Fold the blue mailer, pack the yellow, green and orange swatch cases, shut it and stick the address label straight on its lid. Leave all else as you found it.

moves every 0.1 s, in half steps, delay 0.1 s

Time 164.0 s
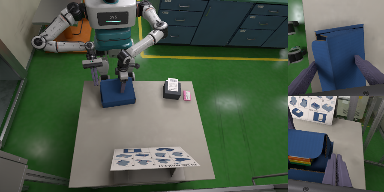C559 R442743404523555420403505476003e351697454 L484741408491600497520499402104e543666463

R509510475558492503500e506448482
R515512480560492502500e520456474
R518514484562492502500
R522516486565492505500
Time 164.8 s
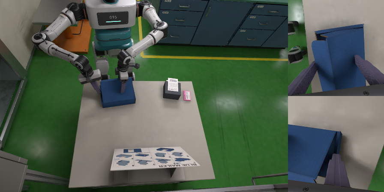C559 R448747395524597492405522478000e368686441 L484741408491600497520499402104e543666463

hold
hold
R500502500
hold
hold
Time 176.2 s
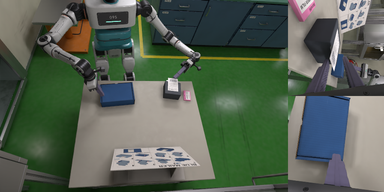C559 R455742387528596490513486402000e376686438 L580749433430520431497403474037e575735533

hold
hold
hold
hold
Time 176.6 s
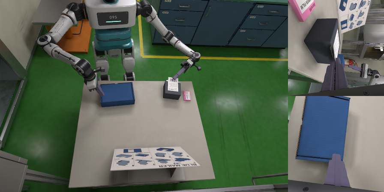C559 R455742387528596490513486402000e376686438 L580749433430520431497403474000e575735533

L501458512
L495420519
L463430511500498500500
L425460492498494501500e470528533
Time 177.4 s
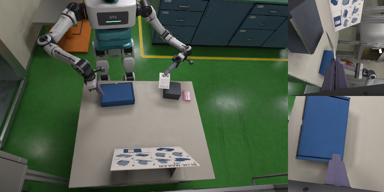C559 R455742387528596490513486402000e376686438 L556735430435521427499404474000e567742544

L404500471498492501500
L402500472498494501500
L402500472500494500500
L404500471500494500500
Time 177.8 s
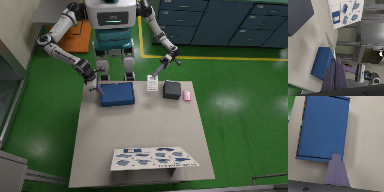C559 R455742387528596490513486402000e376686438 L536735424439520424501403474000e561746545

L404500471500492500500e462522484
L404500471500492500500e453526479
L402498472500494500500e446526474
L402500472500494500500e438524470
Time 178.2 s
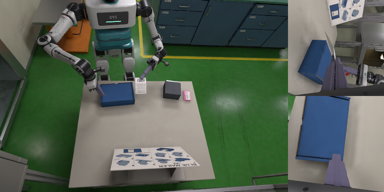C559 R455742387528596490513486402000e376686438 L512735417444520420502403474000e549752540

L404500471500492500500e427524468
L404500471500492500500e419522467
L403504474500494500500e415518473
L402506478e412510478
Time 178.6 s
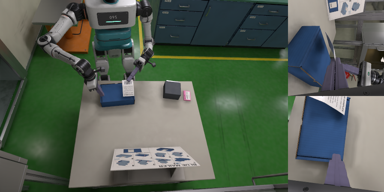C559 R455742387528596490513486402000e376686438 L490735411448520417504403475000e531757533

L401510481e421504483
L409512485e450500485
L444510493e483500491
L482504499e500500497
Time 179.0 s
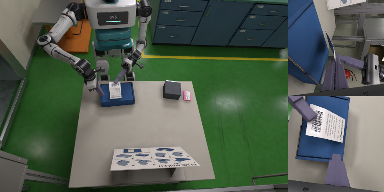C559 R454742387528596490513486402000e376686438 L472736408448520417504403475000e520757530

R500500500 Le504500499
hold
hold
hold
L501512504
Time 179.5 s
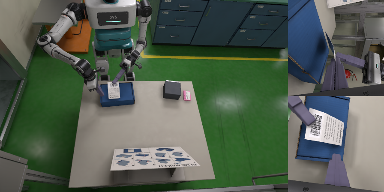C559 R454742387528596490513486402000e375686438 L471737408448520417504403475000e520757530

R506500501 L501522507500498500500
R533500507 L499526508
R567502514 L497526510
R581502516e556494484 L499526511
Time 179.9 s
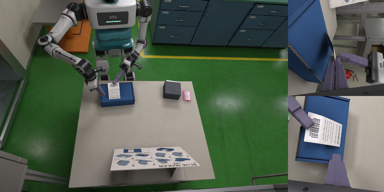C559 R458742388528596490513486402000e378686437 L471741409449520416504403475000e520757533

R577506514 L499526511
R561526510 L497526510
R542548508 L499524506
R521544504 L500514503
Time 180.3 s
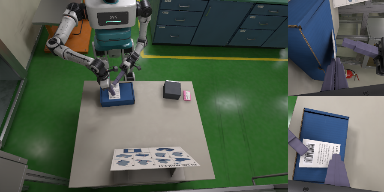C559 R474745391527596490513486402000e390687434 L471746412449520416504403475000e521758537

R506530501 L498506501
R500524500
R499524498 L500500500500500500510
R499526498 L500498500500500500509
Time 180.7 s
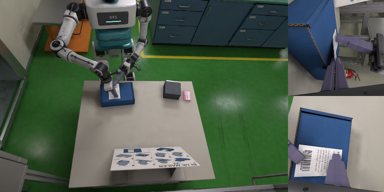C559 R477751391528595490513486402000e392690434 L470748412449520416504403475000e522757538

L500496500500500500516
L500494500
L504494505501500502517
L522492531501502502500
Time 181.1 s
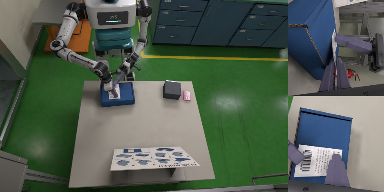C559 R477751391528595490513486402000e392690434 L470747412449520416504403475008e522758538

R498522501501500502510 L546490553503502500517
R498500507 L564484539507506502500
R497476515506498501520 L575478518509510505508
R494472538511498501500 L579474507511512507500e603476483
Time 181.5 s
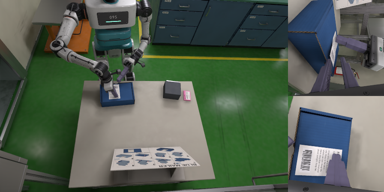C559 R476750392527596491513487402018e392689434 L482745420446522419505404471033e538755543

R490482556515498503507 L579472504511514507508e598468479
R490504556515498503500 L580472501511514507500e591464480
R493518546514498502500 L581474500511512507509
R497524528 L581474500511512507500
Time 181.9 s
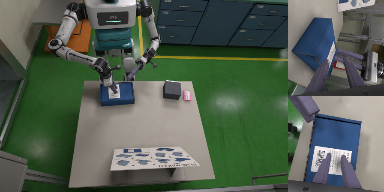C559 R475748403526597501515497401027e389690434 L500739421437525427506407463050e558748539

R497524510503500500500e498508501 L574474500509512505500
R498528501e500502500 L543484500505508503500
R499526498e503508500 L513496500
R499528498e501512502
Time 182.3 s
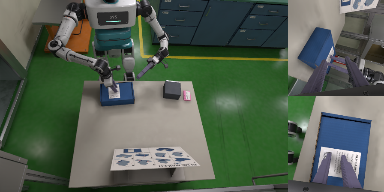C559 R474752405526597503515499401027e389690434 L512734422431527433506410457050e566742537

hold
hold
hold
R498528501
L499502496
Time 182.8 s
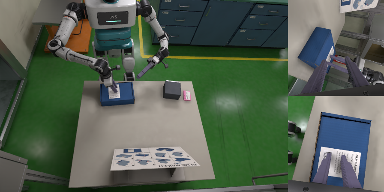C559 R474752405526597502515498401027e389690434 L512734422431527433506410457050e566743537

L499502493
hold
hold
hold
R489486499
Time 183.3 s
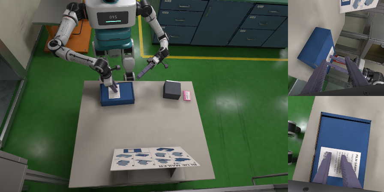C559 R474752405526597502515498401027e389690434 L512734421431527433506410457050e566743536

R473448498506500501507 L500504497
R445432498
R415448498500498500512 L500498503
R399464495
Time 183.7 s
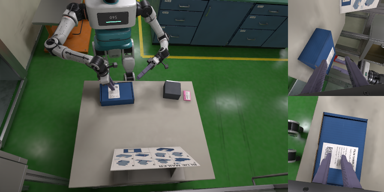C559 R468743405526597503515500401027e383687435 L512735421431527433506410457050e566743536

R399470495500500500518e424484529
R401472496e426482532 Le496502501
R399472495501500502505
R398472496
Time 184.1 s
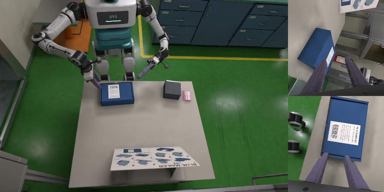C559 R445735404526596503515499401045e366683442 L512735421431527433506410457050e565742537

R405472496
R442484497
hold
hold
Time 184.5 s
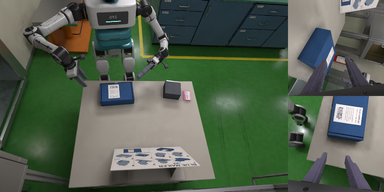C559 R426730403526597503515499401050e354682449 L512734421431527433506410457050e565743536

hold
R500500500
hold
hold
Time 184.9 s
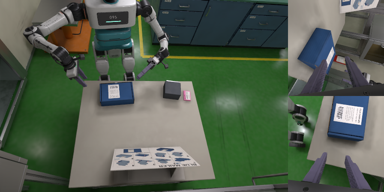C559 R427730403525597504515500401050e355682449 L512735421431527433506410457050e565743536

hold
hold
hold
hold
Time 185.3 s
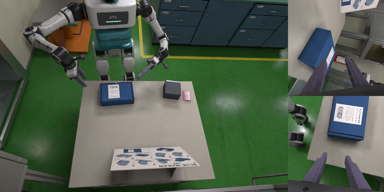C559 R427730403525597504515500401050e355682449 L512735421431527433506410457050e565743536

hold
hold
hold
hold
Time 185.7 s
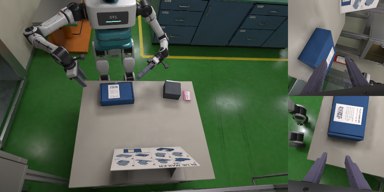C559 R427730403525597504515500401050e355682449 L512735421431527433506410457050e565743536

done
